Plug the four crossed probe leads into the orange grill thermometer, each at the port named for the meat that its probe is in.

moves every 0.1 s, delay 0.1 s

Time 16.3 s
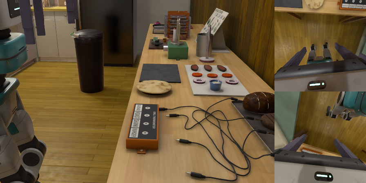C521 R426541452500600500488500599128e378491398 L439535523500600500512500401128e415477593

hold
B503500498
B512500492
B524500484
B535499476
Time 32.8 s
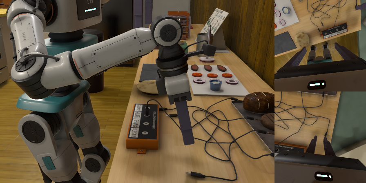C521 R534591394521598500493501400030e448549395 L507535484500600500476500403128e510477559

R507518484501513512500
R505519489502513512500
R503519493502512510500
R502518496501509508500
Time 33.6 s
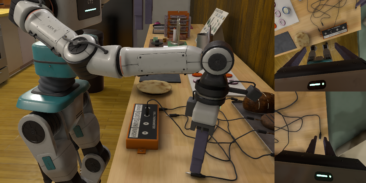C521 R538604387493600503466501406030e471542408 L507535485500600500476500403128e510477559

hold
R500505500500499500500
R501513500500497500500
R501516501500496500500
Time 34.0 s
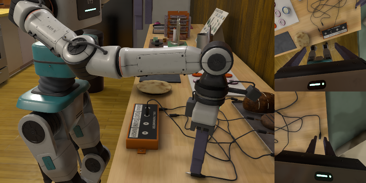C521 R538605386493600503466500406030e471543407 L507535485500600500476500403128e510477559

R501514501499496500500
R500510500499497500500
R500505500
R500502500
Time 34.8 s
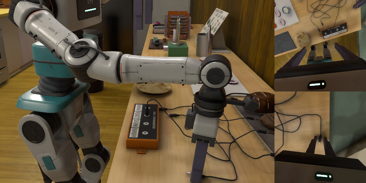C521 R538612387493600502472500404030e471545409 L507535485500600500476500403128e510477559

hold
hold
hold
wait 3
Re500505503
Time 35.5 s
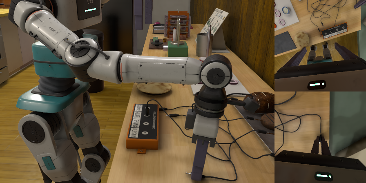C521 R538611387493600502472500404010e471545409 L507535484500600500476500403128e510477559

hold
R500500501499500500500e500506503
R499491502499499497500
R498481505498497494500
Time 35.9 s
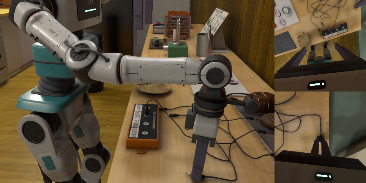C521 R538611387493600502472500404010e471547410 L507535484500600500476500403128e510477559

R494476507497496490500
R491477511497494487500
R489478514498493485500
R488479517498493484500
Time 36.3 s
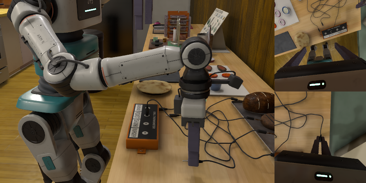C521 R536602390509600497478499403010e457553402 L507535484500600500476500403128e510477559

R486481520498493483500
R484484522498493483500
R483486523499493484500
R484487524499493484500
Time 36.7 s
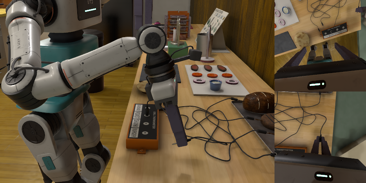C521 R529593398534594495488499401010e436557394 L507535484500600500476500403128e510477559

R484489524500492484500e450501497
R483492524500492483500e449503503
R484494524500492483500e450511511
R485496524501492484500e453523522
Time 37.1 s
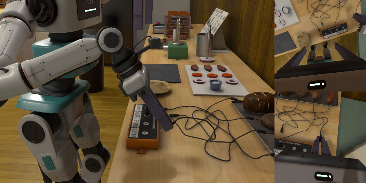C521 R521588408557582499499500400010e413557393 L507535484500600500476500403128e510477559

R485499521501493484500e454526530
R486501518501494483500
R487502516502494483500
R488503514502493484500
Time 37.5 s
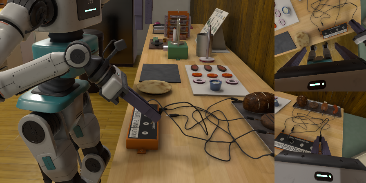C521 R515587418576564508510500401010e393567405 L507535484500600500476500403128e510477559

R490504513503493484500
R492506511503493483500
R494506509503493483500
R495507506504493484500e487502517
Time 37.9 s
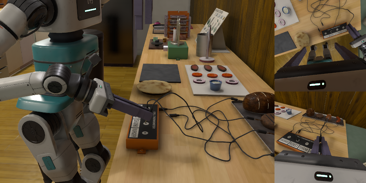C521 R510589423588543519521500402010e376569418 L507535485500600500476500403128e510477559

R497508503504493484500e499521529
R499507502504493484500
R499506503504494485500
R500506502503495488500
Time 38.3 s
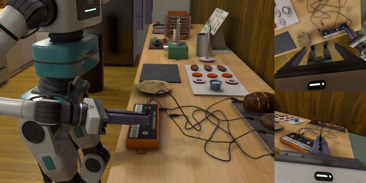C521 R508592425593519530531501405010e375576430 L507535484500600500476500403128e510477559

R500504501502497493500
R500501501501498497500
hold
R500500500
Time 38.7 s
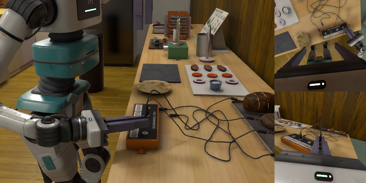C521 R508594426593506535536500407010e380583437 L507535484500600500476500403128e510477559

hold
R500501500
R500505500
R499508499
R499508499
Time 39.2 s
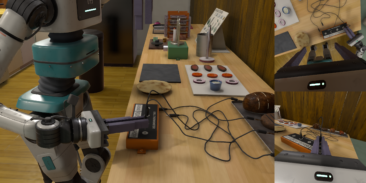C521 R508595426593506536536500407010e380583438 L507535484500600500476500403128e510477559

R500507500
R500508500
R500510500
R500516500499500503500
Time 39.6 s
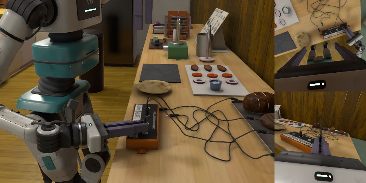C521 R508598425593505536536500407010e381584439 L507535485500600500476500403128e510477559

R500522500498500505500
R500524500498500506500
R500528500498501508500
R500528500
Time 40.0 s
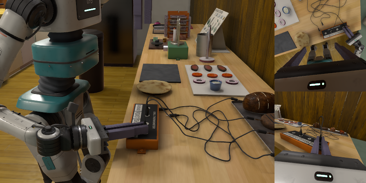C521 R508599425593505536536499407010e382585439 L506535485500600500476500403128e510477559

hold
hold
R500512500500500504500
R500502500500500502500
R500499500500500501500
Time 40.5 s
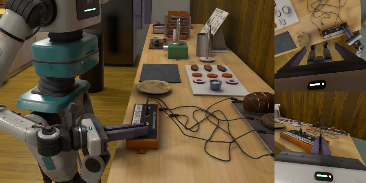C521 R508600425593506535535499406010e382585439 L507535485500600500476500403128e510477559

hold
hold
hold
R500499500500500500520
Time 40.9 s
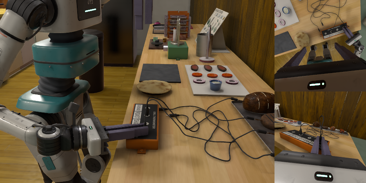C521 R508600425593507535535500406010e381585439 L507535484500600500476500403128e510477559

hold
hold
hold
hold
hold
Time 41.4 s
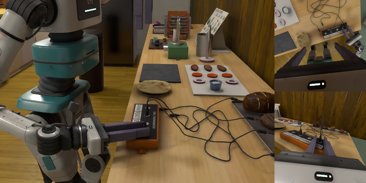C521 R508600425593506535535500406030e381584439 L507535484500600500476500403128e510477559

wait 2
R496494499499500504500 L501500502
R492487497498501508500 L501500505
R492481499496502512500 L502500510
R495478501494502516500 L504500514
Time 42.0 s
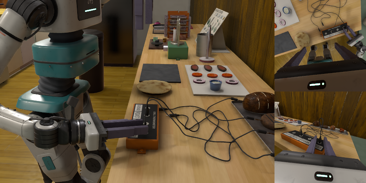C521 R506597425593513535535500406030e377580435 L507535486500600500476500403128e511477560

R500478505494502516500 L505500517
R503478509496502515500e499453451 L505500518
R506477514496501515500e512471462 L505500521
R508478515496502515500e523485468 L506500523
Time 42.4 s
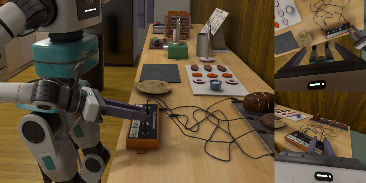C521 R506587427588537530532500405030e372560414 L509535493500600500476500403128e512477567

R511480516496503516500 L507500525
R514482519496503517500 L508500527
R513487517496503514500 L507500524
R509493511497502509500 L504500515
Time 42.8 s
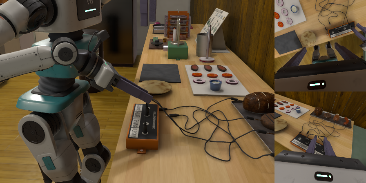C521 R510578435577559524530500404030e388551396 L512535504500600499476500403128e514478578

R505497506499501505500 L501500509
R504498507500500504500e520479489 L501500507
R505498509500500504500e522482491 L502500507e498498507
R505498504499502504500e520489494 L502501507
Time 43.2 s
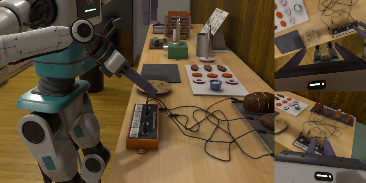C521 R513576439571568520528500404030e401537387 L513535509500600500476500403128e514479583

R504499501499502504500e518510500 L502500507
R504498505499501505500 L502500507
R507499512499501507500 L503500510
R512500518498501510500e561549517 L504500516
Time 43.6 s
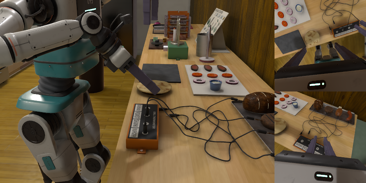C521 R515575441566573518525500403030e411541386 L514535512500600500476500403128e514479587

R515501522497501513500e574539522 L505500520
R517504525496501515500e577517523 L506500521
R518508525495502516500e573503526 L506500521
R518512525495502517500e564493525 L505500519
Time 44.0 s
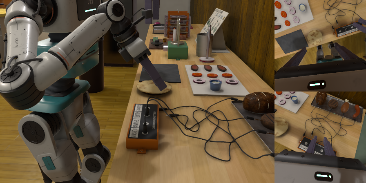C521 R521576451552585513524501403030e440556395 L516535520500600500476500403128e513480594

R516516524496502518500e554484523 L504500516
R514521520496503518500e544481520 L503500511
R512524518497503517500e537481520 L502500507
R510525515497502517500e531482520
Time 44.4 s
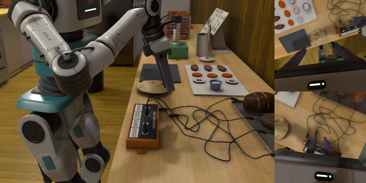C521 R529583461527596505520500402030e465550406 L518535527500600500476500403128e512482601

R508526512497502517500e527483520 L500500501
R506527508498503517500e524484520
R504527505498503516500e521490522
R503524503498502514500e517493521
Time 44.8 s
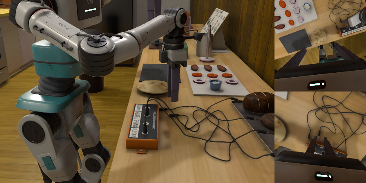C521 R532595467500600500517500401030e478543416 L518535528500600500476500403128e512482602

R501520501499501511500e513494517
R501512500500501506500e507496509
hold
hold
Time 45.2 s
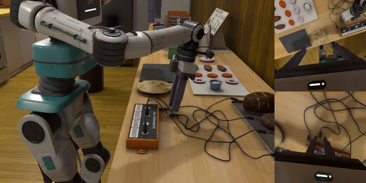C521 R533604467482598498514500401030e484540424 L518535528500600500476500403128e512482602

hold
R500507501500501500500
R501514502
R500516502499501500500
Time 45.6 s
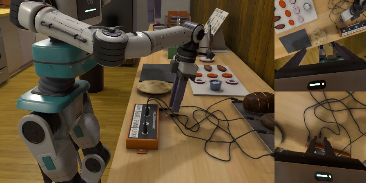C521 R533605468483598498514500401030e484540424 L518535528500600500476500403128e512482602

R500513501499502499500
R501509500
R500505500
hold
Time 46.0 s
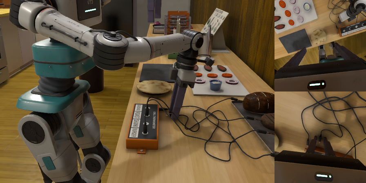C521 R533611468483599498512499401030e484543425 L518535528500600500476500403128e512482602

R500500500
R500500500500500500470
hold
hold
hold
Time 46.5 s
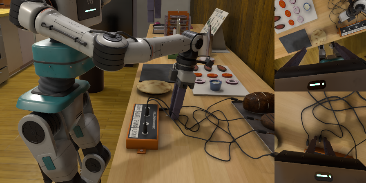C521 R533611468483599498512500401029e484543425 L518535528500600500476500403128e512482602

hold
hold
hold
hold
R499488499501497497500
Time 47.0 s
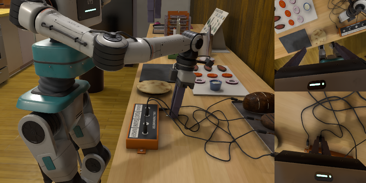C521 R533611468483599498512500401010e484543425 L518535528500600500476500403128e512482602

R498477499501494494500
R495474500502491491500
R493477500503489488500
R492479500504489486500
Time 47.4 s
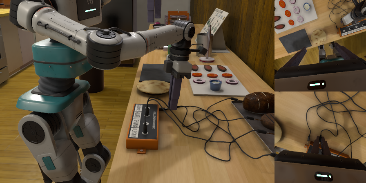C521 R531602468495600499522500403010e481540419 L518535528500600500476500403128e512482602

R490480500504489486500
R488482501505490487500
R488484502506490486500
R488486501506491486500
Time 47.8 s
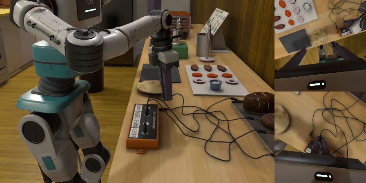C521 R527593468517598507538500407010e471539406 L518535528500600500476500403128e512482602

R487489501507492486500
R487491501508493485500
R487493501509494485500
R488495500509495485500
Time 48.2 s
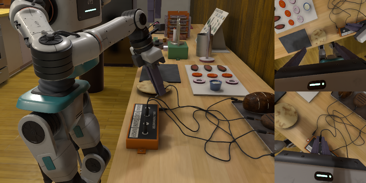C521 R521589469537590521549500413010e456539395 L518535528500600500476500403128e512482602

R489497500509496484500
R490498501509497484500
R490500501510498484500
R491502500510500484500
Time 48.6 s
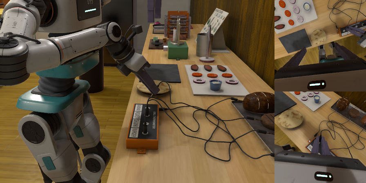C521 R516587469556575535553500415010e434539387 L518535528500600500476500403128e512482602

R492502500509501485500
R495502501507501489500
R498502501504501494500
R499501500502501496500
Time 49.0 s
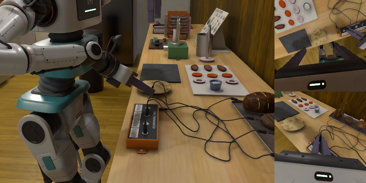C521 R513588469569558542552500415010e417537385 L518535528500600500476500403128e512482602

R499501500502501496500
R499501500502501496500
R499501502503500496500e491506502
R499501503503500496500e487515505
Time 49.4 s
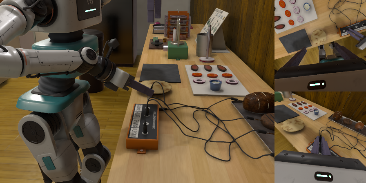C521 R513588469573553543551500414010e414537385 L518535528500600500476500403128e512482602

R499502501502501496500e483521508
R499502501502502495500e478527512
R498503500503502495500e473531517
R499503499503503495500e473529518
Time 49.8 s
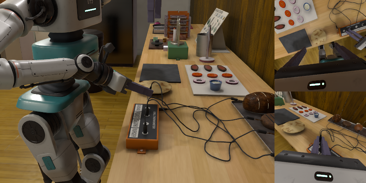C521 R512589470577546544550500413010e407545388 L518535528500600500476500403128e512482602

R499503499503503495500e476525519
R499503500503503495500e477523519
R498504500503503493500
R499505500505505489500
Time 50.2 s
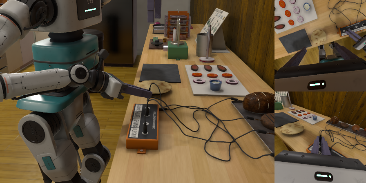C521 R512590469582537543546500411010e396557396 L518535528500600500476500403128e512482602

R499507500506507487500
R499508500505508488500
R500507500503506491500
R500504500502503496500
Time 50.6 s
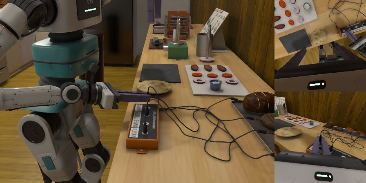C521 R511594469591519536537500407010e381570415 L518535528500600500476500403128e512482602

hold
hold
hold
R500503501
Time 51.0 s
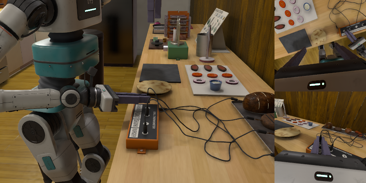C521 R511594469592517535535500406010e379572420 L518535528500600500476500403128e512482602

R501506500
R501507500
R500507500
R500508500
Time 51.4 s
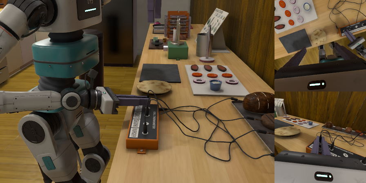C521 R511597469592517535535500406010e379573420 L518535528500600500476500403128e512482602

R500511500
R500515500499500502500
R500520500499500504500
R500523500498500506500
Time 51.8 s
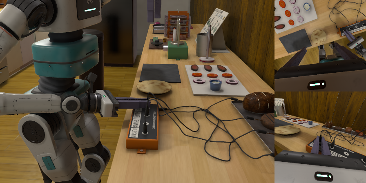C521 R511599469592515535536499407010e380573420 L518535528500600500476500403128e512482602

R500525500498500507500e502505504
R500524500
hold
hold
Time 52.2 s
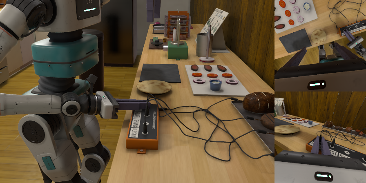C521 R511600469592515535535499406010e380574421 L517535528500600500476500403128e512482602

R500512500499500505500
R500502500500500502500
R500499500
hold
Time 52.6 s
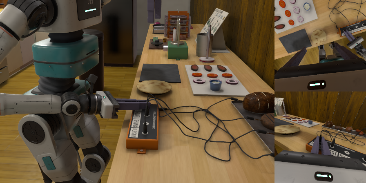C521 R511600469592516535535500406010e379574421 L518535528500600500476500403128e512482602

hold
hold
R500499501500500500520
hold
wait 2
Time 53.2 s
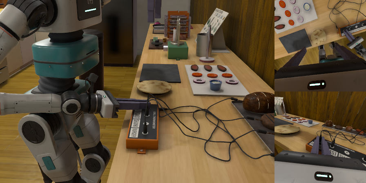C521 R511600469592517535535500406010e379574421 L518535528500600500476500403128e512482602

hold
hold
hold
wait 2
R496495498499497502500
